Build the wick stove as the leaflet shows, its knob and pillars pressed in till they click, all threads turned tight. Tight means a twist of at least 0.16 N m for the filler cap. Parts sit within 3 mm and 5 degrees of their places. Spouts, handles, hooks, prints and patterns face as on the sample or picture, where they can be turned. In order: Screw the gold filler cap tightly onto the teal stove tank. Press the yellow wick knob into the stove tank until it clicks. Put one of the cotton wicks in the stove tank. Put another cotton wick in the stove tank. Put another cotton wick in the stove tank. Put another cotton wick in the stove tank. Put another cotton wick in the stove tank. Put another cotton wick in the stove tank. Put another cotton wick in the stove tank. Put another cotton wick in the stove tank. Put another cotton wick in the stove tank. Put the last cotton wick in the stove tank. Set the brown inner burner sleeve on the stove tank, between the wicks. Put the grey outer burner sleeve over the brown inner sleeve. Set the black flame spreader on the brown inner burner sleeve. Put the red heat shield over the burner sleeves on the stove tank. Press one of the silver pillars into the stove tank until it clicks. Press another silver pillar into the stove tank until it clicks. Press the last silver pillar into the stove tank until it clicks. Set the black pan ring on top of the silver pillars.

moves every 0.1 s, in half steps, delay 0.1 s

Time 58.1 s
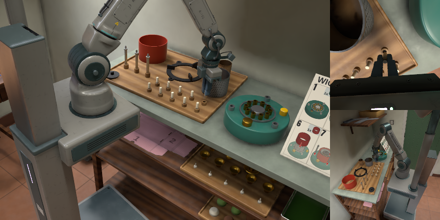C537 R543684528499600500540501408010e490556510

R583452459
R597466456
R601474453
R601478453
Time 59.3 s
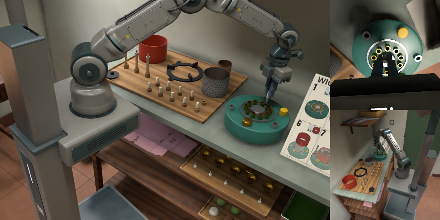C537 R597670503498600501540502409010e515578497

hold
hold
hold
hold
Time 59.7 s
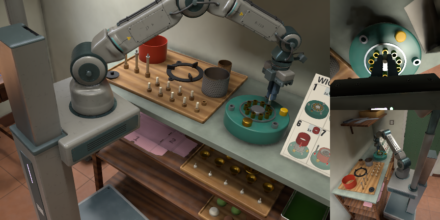C537 R599671502499600501540501409010e517580497

R498504499
R498510499
R498512499
R500512500
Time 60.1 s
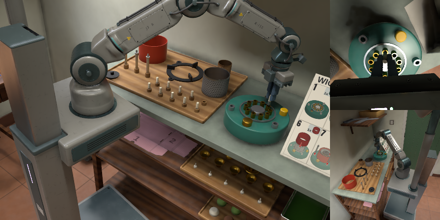C537 R598673502499600501540501409010e517580497

R500510500
R500512500
R500512500
R500514500
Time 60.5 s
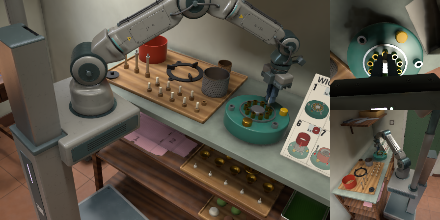C537 R598675502499600501540501409010e517580497

R499514502
R499516502
R499518502
R500518500
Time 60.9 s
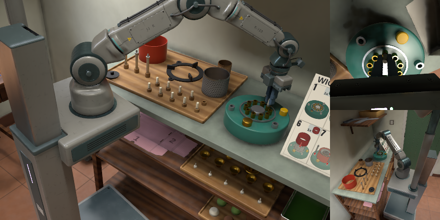C537 R598677502499600501540501408010e518581497

R500516500
R500514500
hold
hold
R500506500500500500507
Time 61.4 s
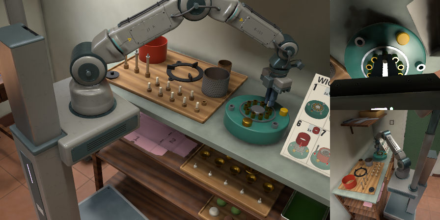C537 R598678502499600501540501408010e518582497

R498502499
R500500500
R500490500
R500472500
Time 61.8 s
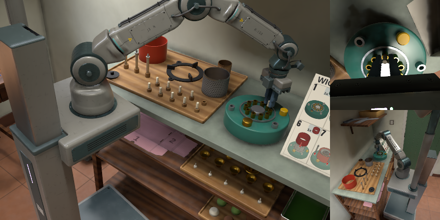C537 R598679502499600501540501408017e518582497

R497456501
R482460503
R463478508
R440496515
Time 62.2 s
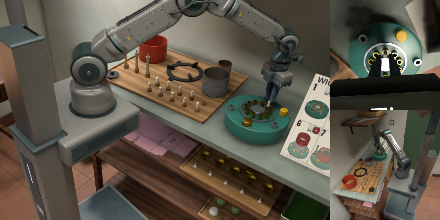C537 R597672502499600501540501409017e516578497

R419504519
R406510520
R401514520500500500509
R400516522
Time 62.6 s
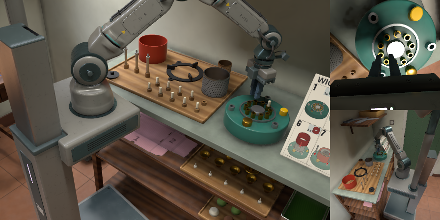C537 R582672506499600501540501408017e506567499

R402518523
R402518523
R400518522500500500500
R400518522
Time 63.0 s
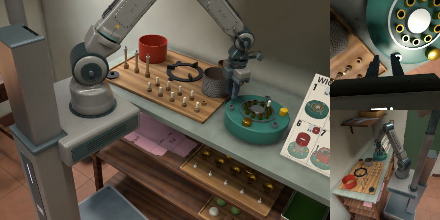C537 R561676510500600500540501408026e495557501

R403520521
R411522519
R424522517
R446522512500500500500
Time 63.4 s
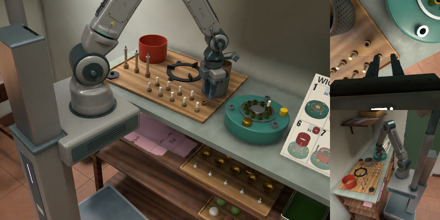C537 R541680514500600500540500408026e486551503

R470518507
R489512503
hold
hold
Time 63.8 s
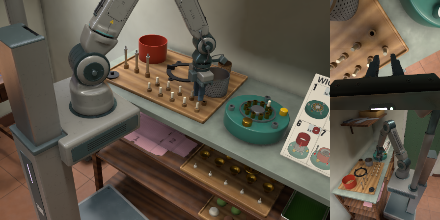C537 R533683516500600500540500408026e484550504

hold
R501508498499500502500
R501518498499498502500
R503530499499498502500
R502538501
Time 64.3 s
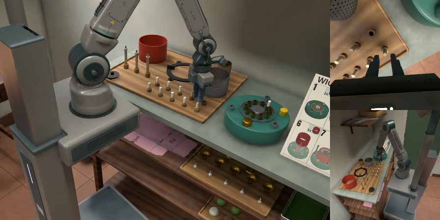C537 R533685516499600500540500408026e486552504

R500534500
R500524500
R498512499
hold
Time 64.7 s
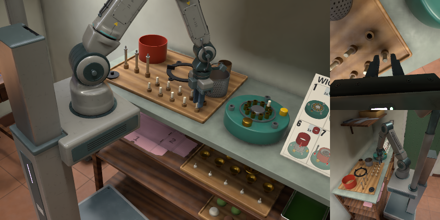C537 R533692516499600499541500409026e491555506

hold
R500498500500500500482
hold
hold
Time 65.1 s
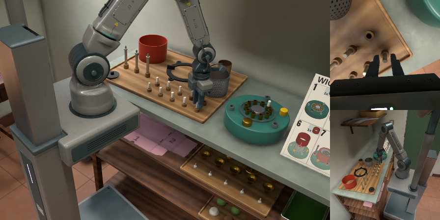C537 R533692515499600499541500409020e491555506

hold
hold
R500500500500500500497
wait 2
R500474500
R504448498
R518436490
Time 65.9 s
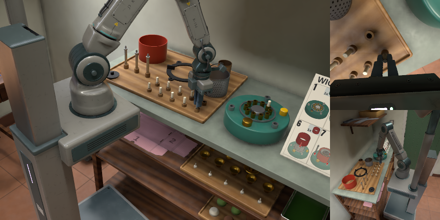C537 R533690516499600499541500409010e490554506

R537440481
R564448468
R582454461
R591460457
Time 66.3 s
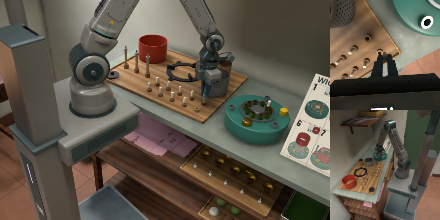C537 R541678512499600500541500409010e485550502

R594466456
R593470454
R593474454
R590484456
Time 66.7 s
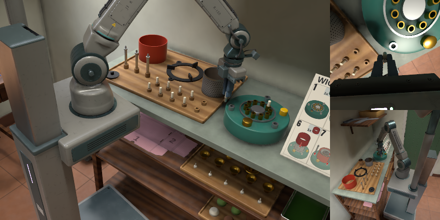C537 R560670503499600500541500409010e493554497

R581496463
R555508475
R528516489
R508514498
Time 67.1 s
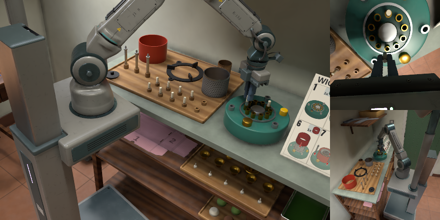C537 R577669495498600500541501409010e502562494

hold
hold
hold
hold
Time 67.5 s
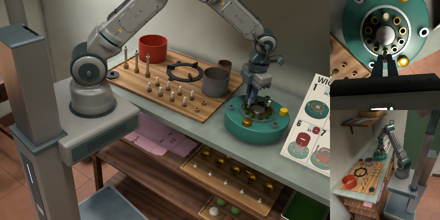C537 R578671495499600500541500409010e504563494

R501502498
R499506497
R499510497
R500512500
R500512500
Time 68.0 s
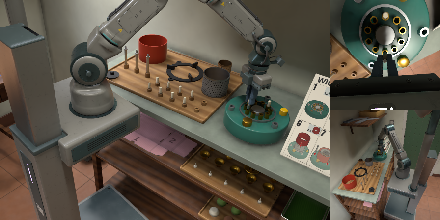C537 R578672495499600500541500409010e504563494

R500512500
R500512500
R500514500
R500514500
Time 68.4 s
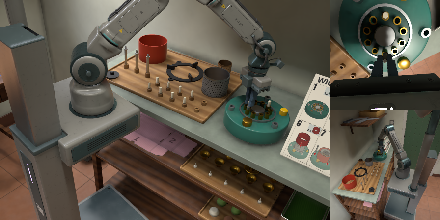C537 R578674495499600500541500409010e505564494

R500516500
R500516500
R500516500
R500514500
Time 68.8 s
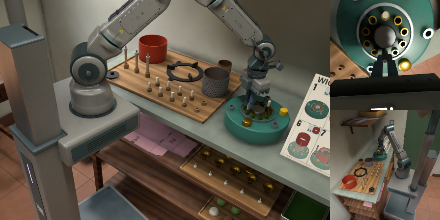C537 R578677495499600500541500409010e506565494

R500510500
hold
hold
R500504500500502500507
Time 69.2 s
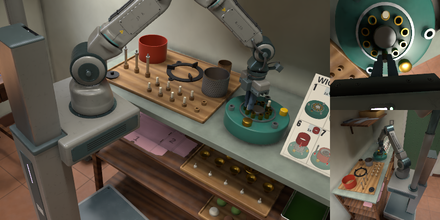C537 R578678495499600500541500409010e506566494

R500502500
R500496500500500500500
R500490500
R500472500
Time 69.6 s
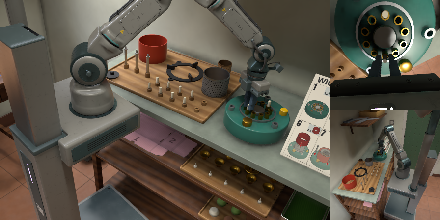C537 R578678495499600500540500409017e506566494

R497456501
R484460511
R467478527
R447498550
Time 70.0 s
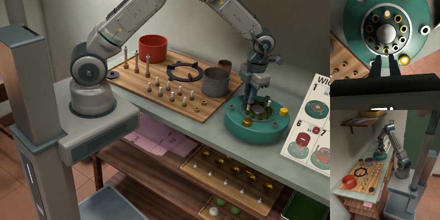C537 R576671496499600500540500409017e503562494

R428508564
R417516571
R415520575500500500509
R415520575
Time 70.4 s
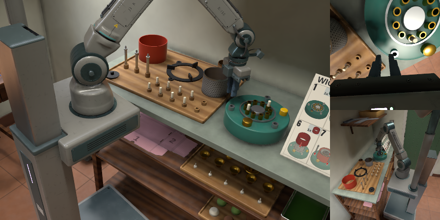C537 R561672509499600500540500408018e495556500

R415520575
R416520573503500499500
R416522573
R421524569
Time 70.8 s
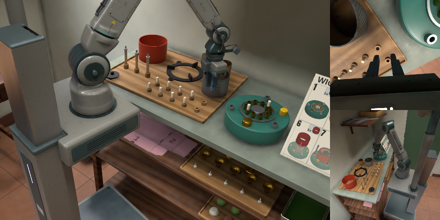C537 R543677525500600500540500408026e486552506

R429526563
R451524543
R471520525
R489514510
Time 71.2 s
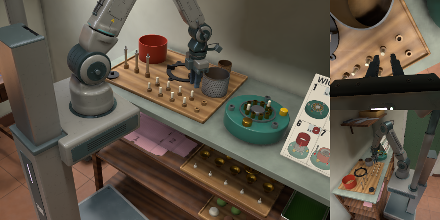C537 R530681536500600500540500408026e481551512

hold
R500500500
hold
hold
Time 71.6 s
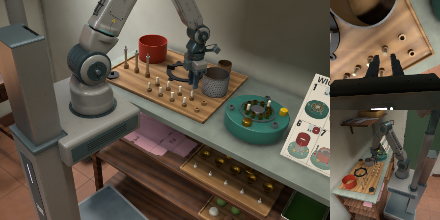C537 R529683536500600500540500408026e481552513

hold
R500508500
R500520500499500502500
R500534500
R502542501
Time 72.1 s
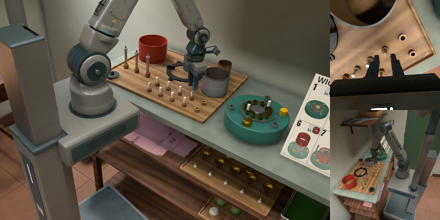C537 R529685536499600500540500408026e483553514

R500538500
R500526500
R500512500
hold
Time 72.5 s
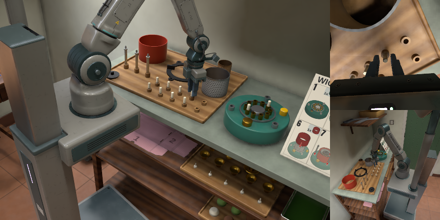C537 R529692536499600500540500408026e487557517

hold
R500500500499500502482
hold
hold
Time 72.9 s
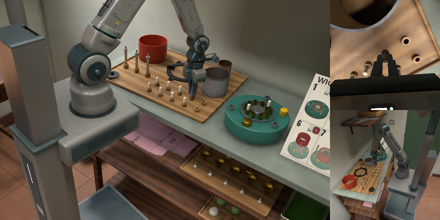C537 R529692536498600499540500408010e488557517

hold
hold
R500500500500500500497
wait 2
R500474500
R504450498
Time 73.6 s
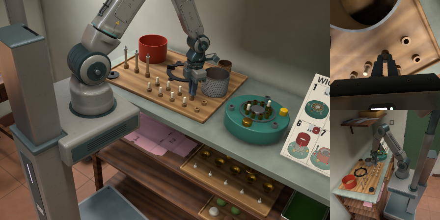C537 R529692536498600499540500408010e488557517

R519446493
R542460485
R577468477
R601468468
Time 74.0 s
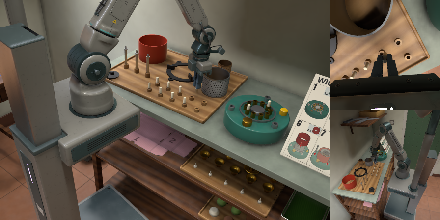C537 R535682535498600500540500408010e484553513

R619468462
R625470459501500498500
R626472457
R624472453
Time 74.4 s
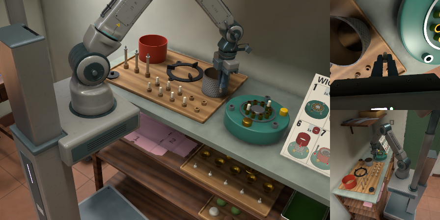C537 R560676527498600500540501408010e494558509

R622472445
R616472439498502499500
R600476434
R579484435
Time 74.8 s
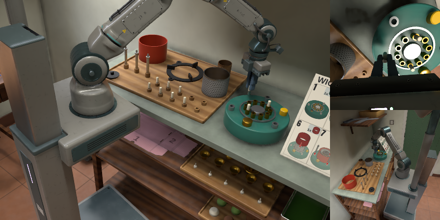C537 R585670516498600500540501408010e506568504

R551498451501500498500
R527510472
R510510492
R503504499
